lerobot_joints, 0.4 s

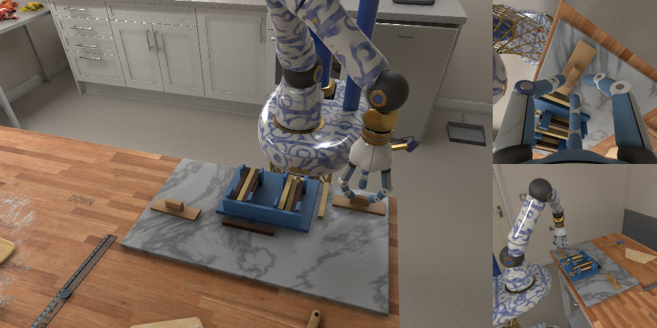R joints -157 -30 -113 119 -35 54 65, 380 202 67, 0 0 -100, 100 -2 0, 34, tips 0 -25 146, 21 12 146, -22 12 146. Torso joints 562. Base. Camera 1013 133 625, -74 -24 -63, -29 96 -3
{"j1.pos": -157.5, "j2.pos": -30.4, "j3.pos": -113.0, "j4.pos": 119.2, "j5.pos": -35.1, "j6.pos": 53.9, "j7.pos": 65.3, "grip.pos": 24, "thumb_x.pos": 0.0, "thumb_y.pos": -25.1, "thumb_z.pos": 146.1, "index_x.pos": 21.1, "index_y.pos": 12.2, "index_z.pos": 146.4, "middle_x.pos": -21.5, "middle_y.pos": 12.3, "middle_z.pos": 146.5, "t1.pos": 562.5, "forward.pos": 0.0, "left.pos": 0.0, "turn_left.pos": 0.0}

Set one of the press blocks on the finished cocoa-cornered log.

{"j1.pos": -157.9, "j2.pos": -32.0, "j3.pos": -112.7, "j4.pos": 119.7, "j5.pos": -37.5, "j6.pos": 53.5, "j7.pos": 67.5, "grip.pos": 23, "thumb_x.pos": 0.0, "thumb_y.pos": -25.2, "thumb_z.pos": 146.1, "index_x.pos": 21.0, "index_y.pos": 12.1, "index_z.pos": 146.4, "middle_x.pos": -21.0, "middle_y.pos": 12.6, "middle_z.pos": 146.4, "t1.pos": 561.7, "forward.pos": -0.1, "left.pos": -0.1, "turn_left.pos": 0.0}
